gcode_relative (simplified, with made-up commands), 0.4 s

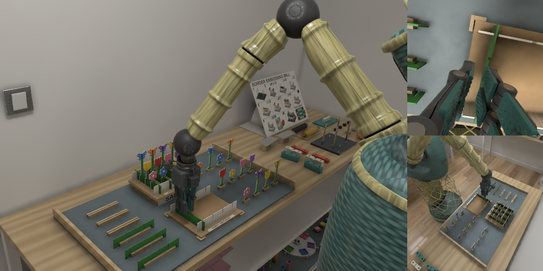R 673 -89 91, 0 1 -100, -27 -96 -1, 15. Base. Camera 53 749 833, 50 -75 -42, -82 -57 5

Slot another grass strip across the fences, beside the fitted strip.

G91 G1 X16.2 Y31.1 Z1.4 A-0.1 B0.1 C-15.7 S24.0
